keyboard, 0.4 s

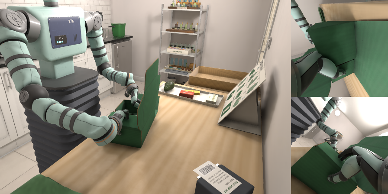R -83 441 700, 17 82 55, 24 -57 78, 59, tips 13 3 104, 18 75 105, 3 75 105. L 11 484 920, 78 58 -23, 27 1 96, 0, tips 11 -29 104, 17 -39 104, 3 -40 104. Base. Camera 528, 1 41 91, 100 -2 0

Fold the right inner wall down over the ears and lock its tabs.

R> f3 k7 q1 j2 x11 thumb 0 7 0 index 0 -8 0 middle 0 -6 0
